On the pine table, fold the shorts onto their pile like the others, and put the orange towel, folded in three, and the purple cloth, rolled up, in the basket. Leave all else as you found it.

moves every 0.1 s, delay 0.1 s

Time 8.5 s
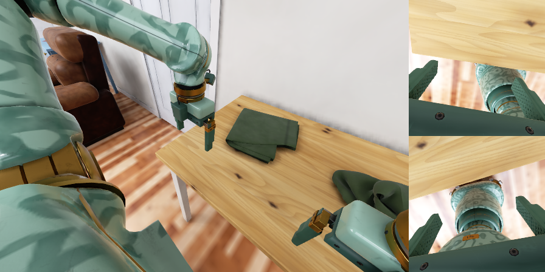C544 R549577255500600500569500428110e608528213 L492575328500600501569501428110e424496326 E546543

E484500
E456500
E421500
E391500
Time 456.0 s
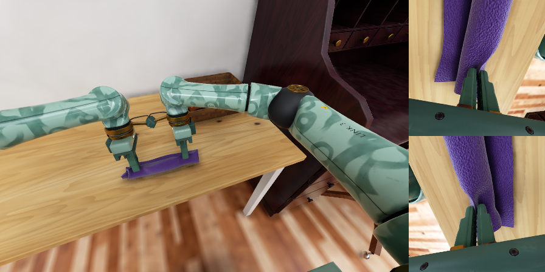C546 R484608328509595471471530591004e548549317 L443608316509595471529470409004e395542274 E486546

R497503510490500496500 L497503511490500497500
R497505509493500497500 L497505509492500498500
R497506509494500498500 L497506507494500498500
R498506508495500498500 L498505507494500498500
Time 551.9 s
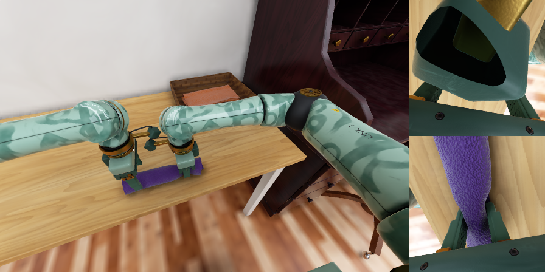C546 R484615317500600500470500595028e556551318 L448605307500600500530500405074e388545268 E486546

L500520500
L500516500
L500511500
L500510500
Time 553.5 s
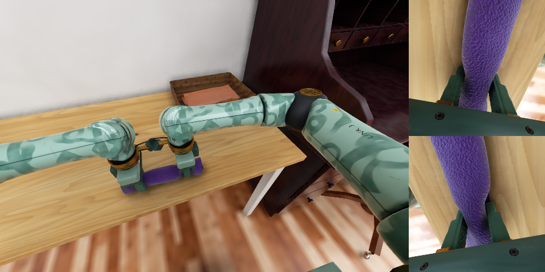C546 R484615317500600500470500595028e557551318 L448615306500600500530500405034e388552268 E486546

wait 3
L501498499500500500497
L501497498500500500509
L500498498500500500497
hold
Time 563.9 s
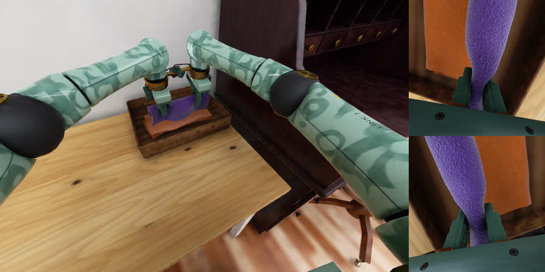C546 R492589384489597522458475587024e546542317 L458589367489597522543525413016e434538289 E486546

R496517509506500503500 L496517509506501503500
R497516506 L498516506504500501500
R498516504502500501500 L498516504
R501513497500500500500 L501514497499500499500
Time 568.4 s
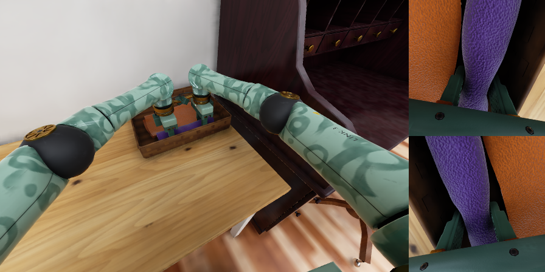C546 R498612371501600497457503590038e543552316 L464612355501600497543497410035e439551289 E486546

R499499502 L499498502500500500500
R499499502 L499499502
R499499501
hold
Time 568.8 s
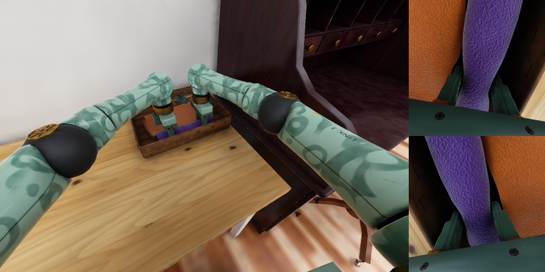C546 R498612372501600498457502590042e542552315 L463612356501600498543497410040e441551289 E486546

hold
R500498500500500501504 L500498500501500501504
R500496501500500501507 L499496501501500501507
R499495501 L499495502
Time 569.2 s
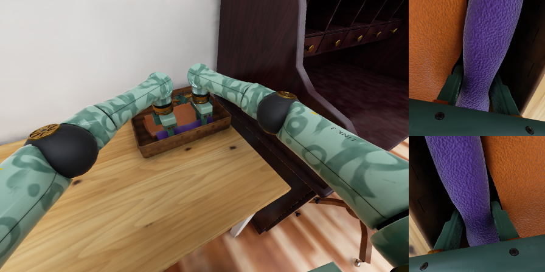C546 R498612372501600498457502590043e541552315 L463612356501600498543498410041e441551289 E486546

R499495501501500500503 L499496501500500500503
R499496501 L500496501
R499496502501500500508 L499496501501500500508
R499496502 L499496502
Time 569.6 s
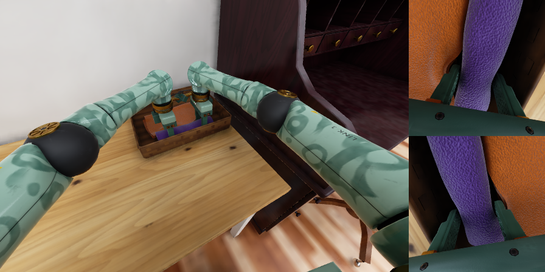C546 R498610373501600499457501590052e541551315 L463610357500600498543498410050e442550289 E486546

R498496502501500501508 L498497503502500501508
R498497503502500501500 L499497503502500501500
R499497503502500501500 L499497503502500501500
R499498502
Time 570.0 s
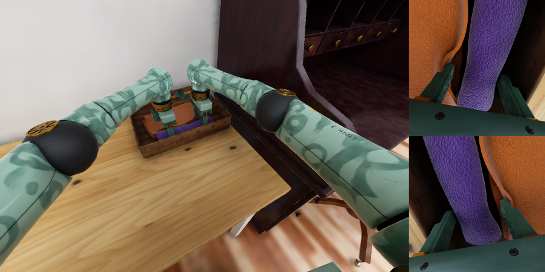C546 R497609374500600500457499590068e540550315 L462609358499600501543501410066e441549289 E486546

hold
hold
hold
R501499498501500500496 L501499498500500500496
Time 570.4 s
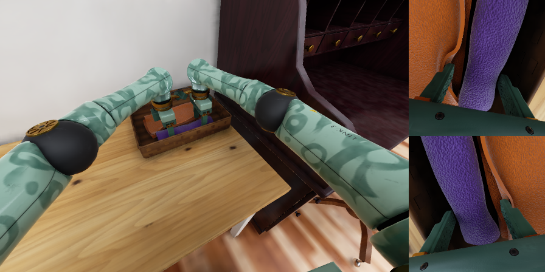C546 R497609375499600501457498590068e540550315 L462609359499600502543502410066e442549289 E486546

R502499497501500500492 L501499497500500500492
R502499496500500500500 L501499496
R501499496500500500495 L501499496500500500496
R501499496 L501499496e494497500
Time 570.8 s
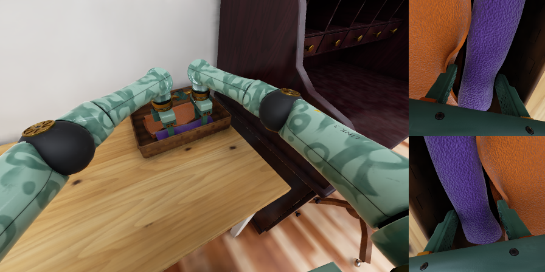C546 R497609374499600502457498590060e543550316 L462609358499600502543502410058e440549289 E486546

R502498496 L501499497e495496500
R502495497 L501496498
R501493498 L501493498
R500492498 L501491498501500500500
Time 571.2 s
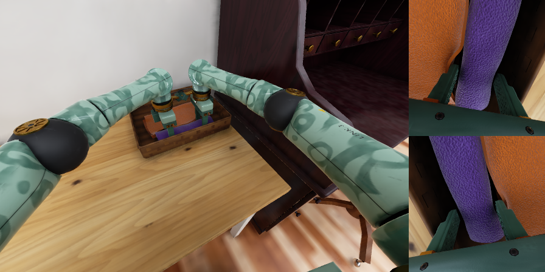C546 R498608373499600502457498590055e546551316 L463608357499600502543502410054e438548289 E486546

R500492498 L501491498
R501491498 L501492498
R501491499501500501500 L500491498
R501488499 L500488499501500501500
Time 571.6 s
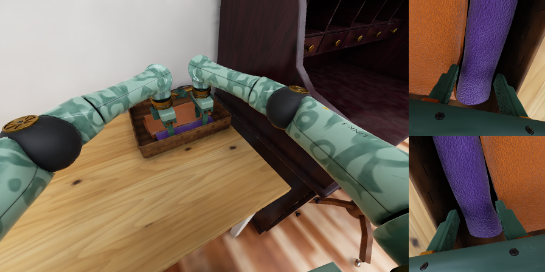C546 R498605372499600502457498590055e547549317 L463605357499600503543503410054e435546289 E486546

R500485499502500501500 L500485499502500501500
R500483499502500501500 L501484498502500501500
R501483499502500501500 L500483499502500501500
R500483498502500501500 L500483499502500501500
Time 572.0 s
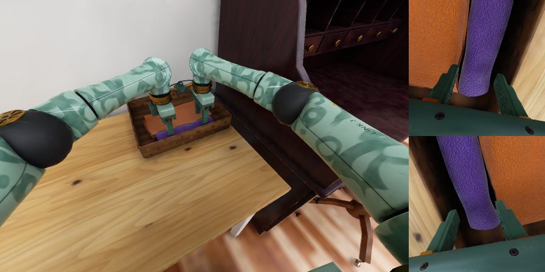C546 R498599372498600505457495590055e550547317 L463599356498600505543505410054e433544289 E486546

R500484498 L500484499502500501500
R501489499501500500500 L500489499
hold
hold
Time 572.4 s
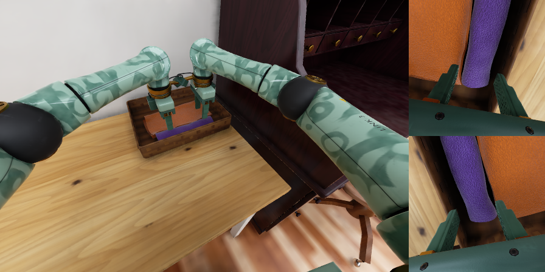C546 R498593372497600507457492590055e552544318 L463593356496600507543508410054e431540289 E486546

hold
R497490495501500501527 L496490494501500501527
R495481491502500501540 L491481489502500501540
R494476488503500501540 L488476487503500501540
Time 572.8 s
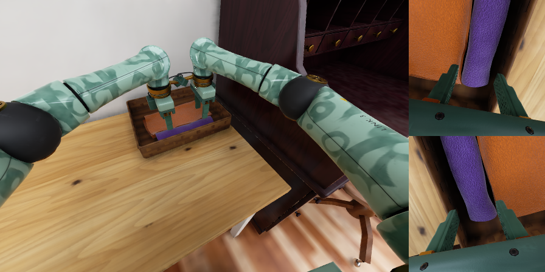C546 R498592371496600508457492590069e553544318 L463592355496600508543509410058e430539288 E486546

R494478487502500501516 L488478485502500501521
R493484482502500501500e509488500 L485484479502500501500
R490490475 L480490470
R489493470501500501500 L477493464501500501500
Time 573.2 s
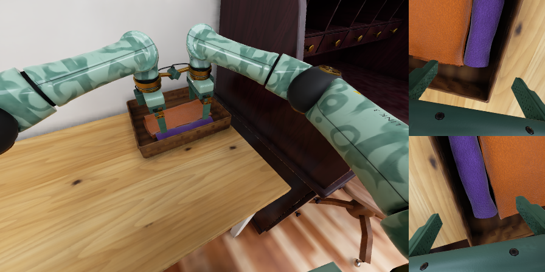C546 R495584366495599512457487589110e556539318 L457584349495599512543513411110e417534285 E486546

R489493470501500501500 L477494464501500501500
R490493471501500501500 L478494465501500501500
R489494470501500501500 L478493465501500501500
R488494470 L478493464501500501500
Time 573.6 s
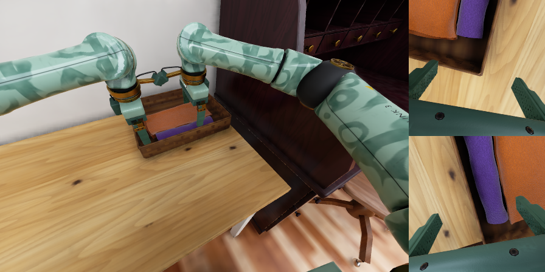C546 R490581354494599514458485589110e560537318 L448581335493599514543516411110e400532277 E486546

R489493470501500501500 L478494464
R489493471 L478494465500500501500
R490494471501499500500 L478494465501500501500
R489494470501499500500 L478494465501500501500
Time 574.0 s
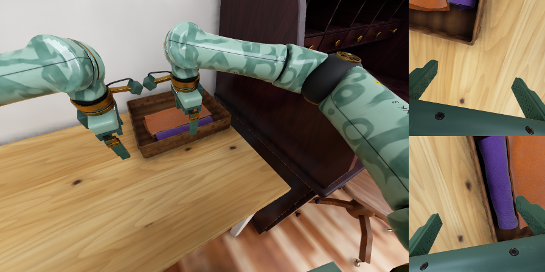C546 R485579342492598516458482589110e560533318 L439579320493598516543518411110e387529266 E486546

R490494472502500501500 L479494467501500501500
R494496483 L487496479
hold
R500500500 L500500499
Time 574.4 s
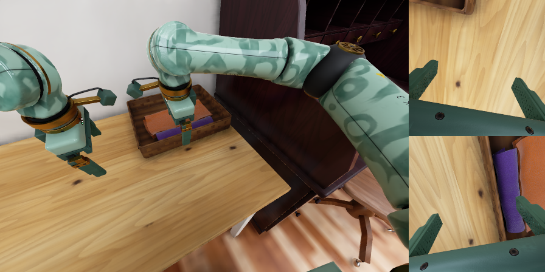C546 R481577332491598519458479588110e558530318 L431577308492598519542521412110e378528256 E486546

hold
hold
hold
R500499500
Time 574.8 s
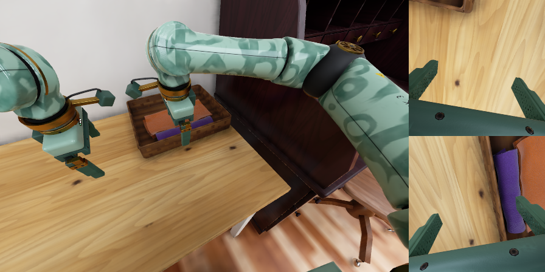C546 R481577332491598518458480588110e558530318 L431577308492598518542520412110e378528255 E486546

R500498499
hold
R500499499
hold
